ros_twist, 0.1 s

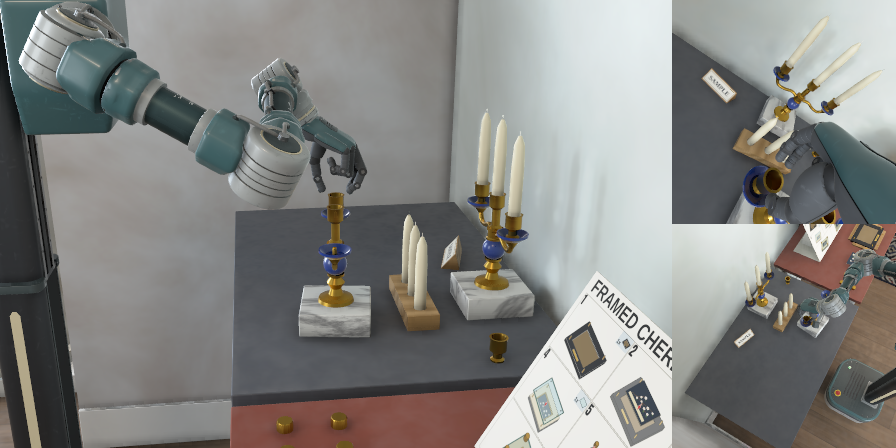R 481 58 239, 0 -1 -100, 99 -12 0, 38, tips 15 20 124, 24 73 125, 6 73 125, -10 40 66, -22 39 60. Base. Camera 341 -1331 671, 9 93 -34, 99 -10 -1

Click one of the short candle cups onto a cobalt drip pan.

twist: {linear: {x: 0.005, y: 0.001, z: -0.057}, angular: {x: 0.00, y: 0.00, z: 0.00}}
gripper: {position: 0.038}
thumb: {thumb_x: 0.000, thumb_y: 0.000, thumb_z: 0.000}
index: {index_x: 0.000, index_y: 0.000, index_z: 0.000}
middle: {middle_x: 0.000, middle_y: 0.000, middle_z: 0.000}
ring: {ring_x: 0.000, ring_y: 0.000, ring_z: 0.000}
little: {little_x: 0.000, little_y: 0.000, little_z: 0.000}
cmd_vel: {linear: {x: 0.000, y: 0.000}, angular: {z: 0.00}}
